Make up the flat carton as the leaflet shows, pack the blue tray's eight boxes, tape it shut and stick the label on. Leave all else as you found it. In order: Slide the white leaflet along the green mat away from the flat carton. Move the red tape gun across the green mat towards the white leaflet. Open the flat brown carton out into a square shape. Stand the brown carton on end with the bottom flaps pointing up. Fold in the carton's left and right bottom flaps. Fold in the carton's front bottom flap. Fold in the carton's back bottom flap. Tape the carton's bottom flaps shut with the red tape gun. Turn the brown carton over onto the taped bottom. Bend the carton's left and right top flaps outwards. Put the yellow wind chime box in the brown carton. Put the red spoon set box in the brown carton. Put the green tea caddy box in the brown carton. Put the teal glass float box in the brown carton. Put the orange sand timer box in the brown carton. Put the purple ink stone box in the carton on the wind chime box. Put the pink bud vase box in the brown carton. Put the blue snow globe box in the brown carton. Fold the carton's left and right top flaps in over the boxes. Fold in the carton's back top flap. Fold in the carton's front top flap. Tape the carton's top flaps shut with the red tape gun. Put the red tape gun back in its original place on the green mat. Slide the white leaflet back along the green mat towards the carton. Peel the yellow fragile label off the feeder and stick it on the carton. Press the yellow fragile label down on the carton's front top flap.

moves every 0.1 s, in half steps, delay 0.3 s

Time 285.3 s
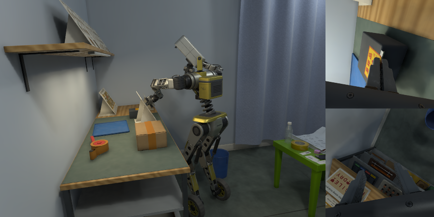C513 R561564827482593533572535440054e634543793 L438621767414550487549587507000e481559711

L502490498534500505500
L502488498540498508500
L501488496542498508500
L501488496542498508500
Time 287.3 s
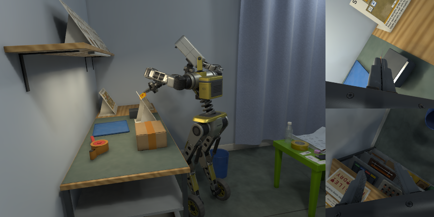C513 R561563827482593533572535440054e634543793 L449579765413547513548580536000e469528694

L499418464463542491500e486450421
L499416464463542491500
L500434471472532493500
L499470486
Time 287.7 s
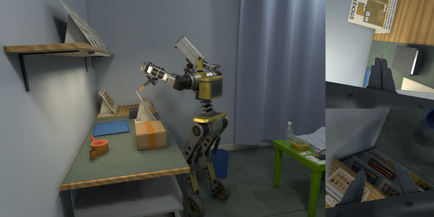C513 R561563827482593533572535440054e634543793 L450561759421557524558581500000e465517678

L500494498496504499500
hold
hold
B497500498
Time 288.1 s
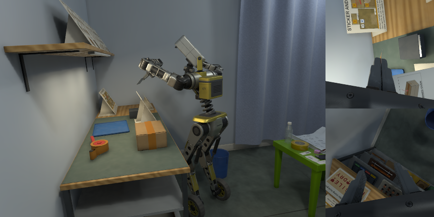C513 R561563827482593533572535440054e634543793 L450550754429564528560577477000e465514671

B490500490
B478500480
L504498499 B466501469
R505496497 B456502459
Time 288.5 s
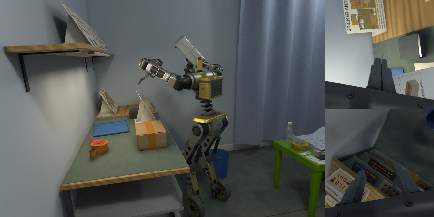C513 R562564827483593533572535440054e637543791 L450550754429565528560576476000e465514671

L504498499 B448502451
B441503445
R504500499 B436503440
B433504438
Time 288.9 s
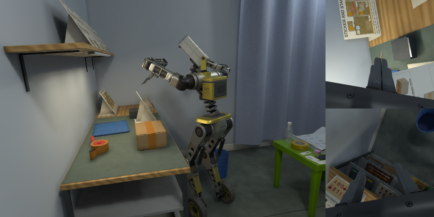C513 R586563815486593535566535433054e659543770 L468550754432564535557576470000e476514670

L500500500 B433504437
B435504439
B439504442
B444503448
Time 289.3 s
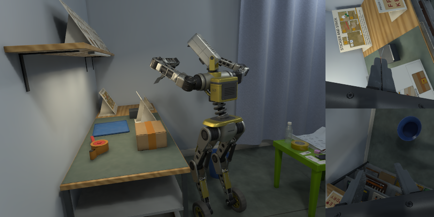C513 R627563788492593537553535423054e691543730 L499550750439564547551577461000e492514665

L497500499 B452502455
R497500502 B461501464
B472501473
L497502503 B483500484
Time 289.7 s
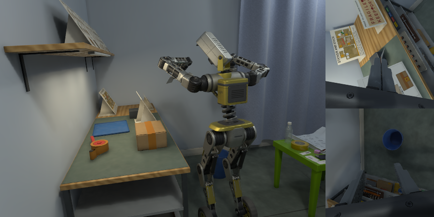C513 R659563757498593538539535415054e711543691 L527550741448564556544577453000e505514659

R495502504 L496502501
L497502503 B500500504
B503500513
R500500500 B503500521
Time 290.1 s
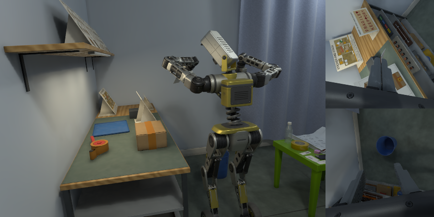C513 R670563743501593538533536413054e717543678 L537550735452564560540577450000e509514656

B503500528
R500500500 L499500498 B503500534
R497500500 B504500541
L497500500 B505500548
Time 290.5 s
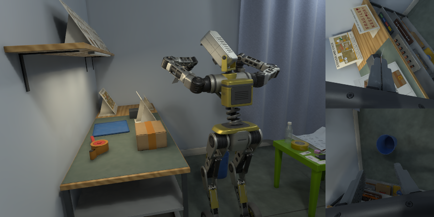C513 R664563747499593538537535414054e712543685 L531550733449564557542577452000e506514651

R498500501 B506501555
R498500501 B507501561
B508500566
B508500570
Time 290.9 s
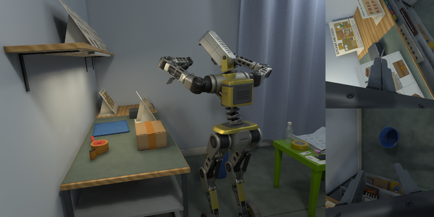C513 R644564755495593537548535420054e700543701 L515550724442564551548577457000e500514638

R500500500 L500500500 B508501574
B509501578
B509501581
B509501583
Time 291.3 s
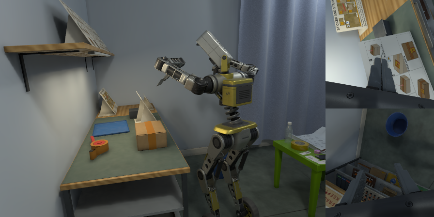C513 R613564762487593535563535431054e677543720 L493550706434564538556577468000e494514618

L502500498 B509501585
L500500498500498500500 B510500586
B510500586
B510501585
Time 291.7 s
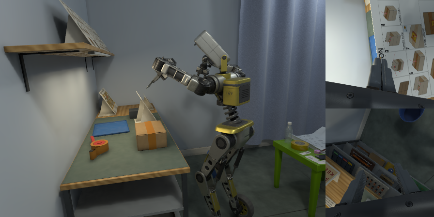C513 R574564762479593531578535448054e646543737 L471550678426564521562577482000e494514593

B509501583
B509501581
B509501579
B509500576
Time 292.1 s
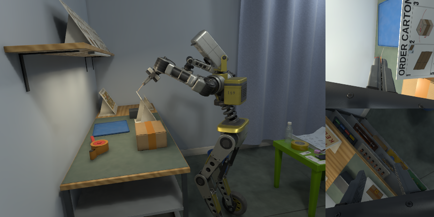C513 R535564752472593525588535469054e611543746 L456550645423564501564577499000e499514569

B508500572
B507500567
B507501562
B507501556
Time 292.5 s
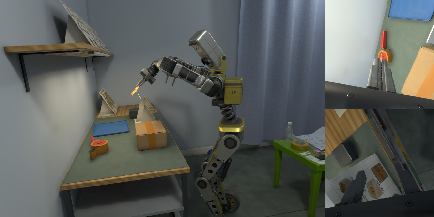C513 R502564734467593518593535490054e578543746 L450550612425564484563576514000e510514548

B506500550
L501500503 B505500543
B504500536
R502500501 B503500529
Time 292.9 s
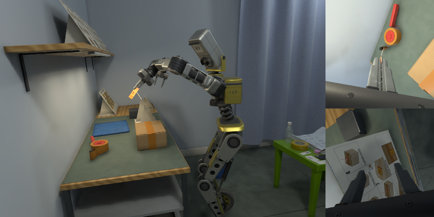C513 R480563716464593512593535507054e554543741 L450550586429564471559576525000e520514535

R502500501 B502500522
B502500514
R502500504 L500500503500502500500 B501500507
R500500503
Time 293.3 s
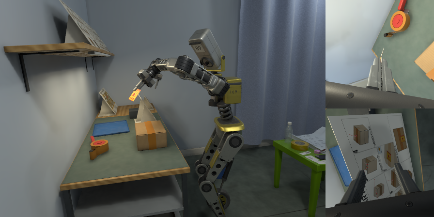C513 R470564704463593508592535516054e542543737 L453550572433564464557576531000e527514529

hold
L500498500
hold
hold
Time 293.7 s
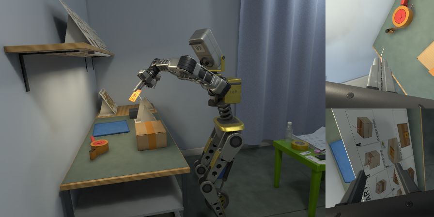C513 R468563702463593507592535518054e541543737 L454550569433564463556576531000e527514528

L500500500
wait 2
L500500500 E494500
E473503
E441507
E411511
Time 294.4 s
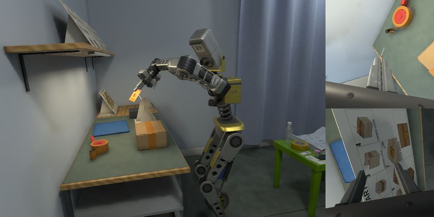C513 R468563702463593507592535518054e541543737 L454550569433564463556577531000e527514528

E396513
E401512
E428509
hold
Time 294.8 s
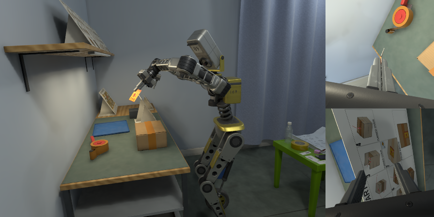C513 R468563702463593507592535518054e540543737 L454550569433564463556576531000e527514528

hold
hold
hold
hold
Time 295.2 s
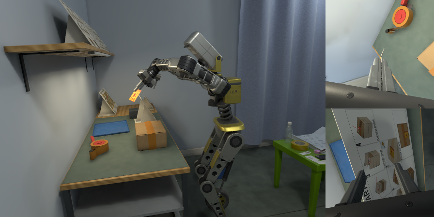C513 R468563702463593507592535518054e541543737 L454550569433564463556577531000e527514528

hold
L497504506504502497500
L480520534523512477500
L462538562546524455500
L458548577559536449500
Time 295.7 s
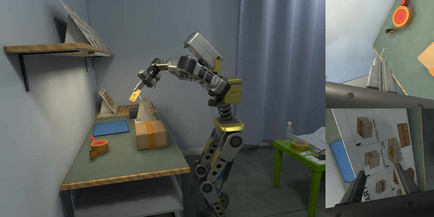C513 R468563702463593507592535518054e541543737 L453550570433565464557576532000e527514528

L466548578560544455500
L475548573561552465500
L482546566563556476500
L490546551562556488500
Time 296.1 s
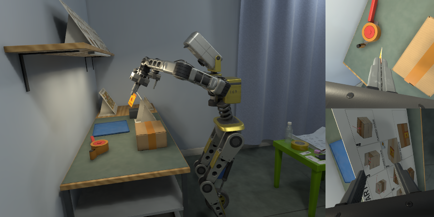C513 R468563702463593507592535518054e541543737 L446559584456590507585539536000e520524531

L497546538559556499500
L505546527553554515500e503586478
L510546515549552528500
L520544502541550541500
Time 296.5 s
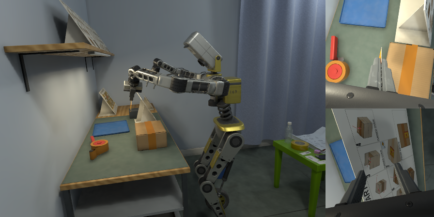C513 R468563702463593507592535518054e541543737 L443569596480578559598517510000e516542529

L529544492536548553500
L540538485528544566500
L547534480519540573500e548562456
L552526474510536580500e554548452
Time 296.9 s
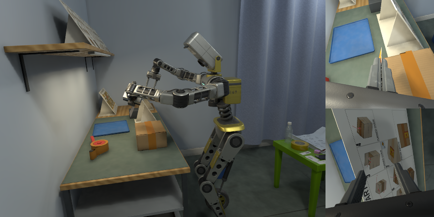C513 R468563702463593507592535518054e540544737 L447579597489551585588545484000e519561523

L556520471504532583500e558540451
L560518469494528584500e561528449
L558516473488526577500e560516453
L536528484492516549500e537514474
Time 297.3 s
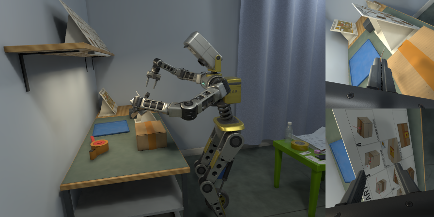C513 R468563702463593507592535518054e541543737 L458585592488537592544585471000e531572513

L513544496
L500554500500502502500
L500550500
L500532500
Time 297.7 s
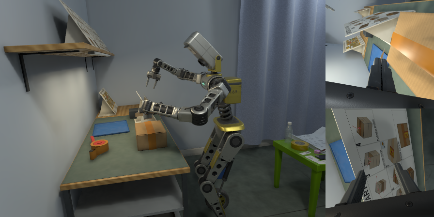C513 R468563702463593507592535518054e541543737 L466590588485537591506593463000e539576507

hold
hold
hold
L498518500
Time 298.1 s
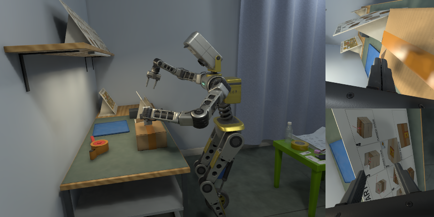C513 R468563702463593507592535518054e541543737 L466597588485537592506593463000e540579509

L496538500
L496542500
L498532500498500500500
L500522496486500498500e497486496
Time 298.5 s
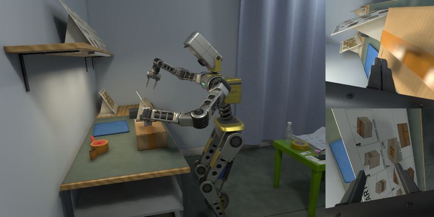C513 R468563702463593507592535518054e541543737 L465601588485538591506593463000e540581509

L503516494474500497500
L501512492466500496500
L501516494463500493500
L500516496465500494500
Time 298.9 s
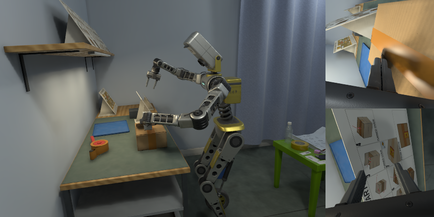C513 R468563702463593507592535518054e540543737 L465607587486546588507589454000e539579509

L500516498466500496500
L500516498468500496500
L500514498472500497500
L500510500484498498500
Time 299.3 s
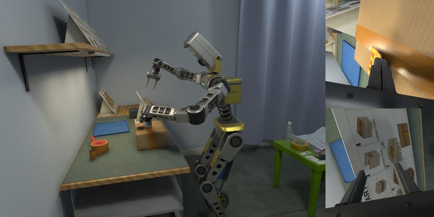C513 R468563702463593507592535518054e540543737 L465610586488567573511574433000e534573510

L500504502494500499510
L500500502
L500492500
L502478484
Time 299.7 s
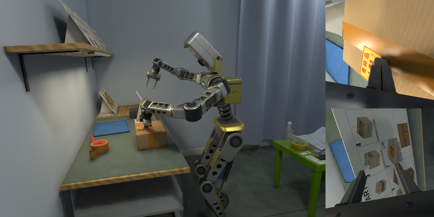C513 R468563702463593507592535518054e540543737 L466612586489577563512564424000e532571512

L504462470
L503470476
L503488492
hold
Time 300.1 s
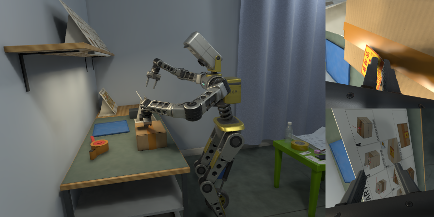C513 R468563702463593507592535518054e540543737 L466608583489577563512564424010e533569510

hold
R497478461496502498492 L500502498500500500497
R494458421493502495480 L500504498500500500490
R487456396491504491500 L499504494e502494496
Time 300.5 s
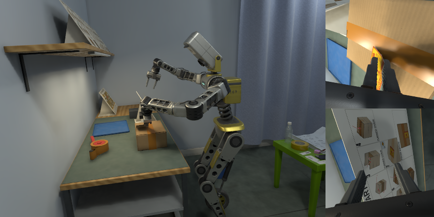C513 R468563702463593507592535518054e540543737 L466606583490577563512564424010e533569510

R483468391489506489487e439464436 L501504494
R482474389487504490500e448454433
R484474389485504490489e456454432 L500500502502500500500
R483480389485506490500e456466428 L499494506514500502500
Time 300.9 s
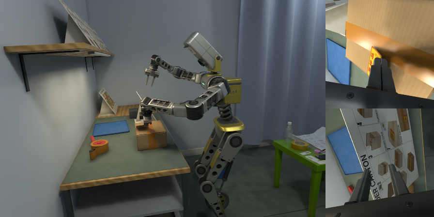C513 R466556682469595502594530513021e528537725 L466607582490577563512564424000e534568509

R481488391487506490490e457480424 L499488510526500503500
R483502395487504490500e461492427 L499486510532500504500
R484514399485504490500e466502431 L499484510534500504500
R484530403485506490500e470512436 L499486512534500504500
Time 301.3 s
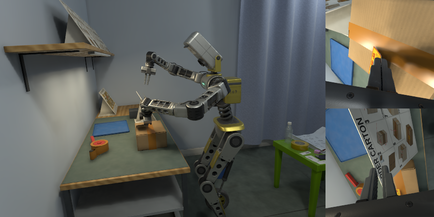C513 R462551659476597494597524507000e519530710 L466606583489570570511571431000e535570508

R484544405485506492500e471520440 L496488514533500506500
R485558409487504492500e476526447 L496492518533500506500
R487568412487504492500 L498500520530500504500
R487572414485506492500 L498512514518500502500
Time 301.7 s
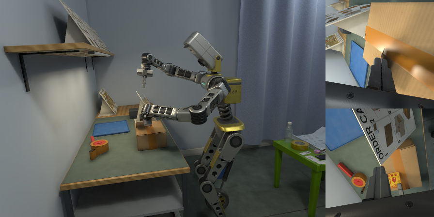C513 R459557638483597485599517501000e513532696 L466603585486551585508586450000e539575508

R486576414485506492500 L499522506
R486576414485504490500 L500522498490498499500
R486576414485504490500 L501518492478500497500
R486574416485506492500 L501514490474500497500
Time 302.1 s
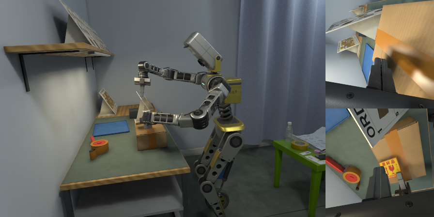C513 R457572619489596476599510496000e508540684 L465605588485538591506593463000e540581510

R486576418487506492500 L501516494474500495500
R488580434489504495500 L500516496476500495500
R492582453492502497500 L500516496478500497500
R495586477e506538483 L500510498486500498500
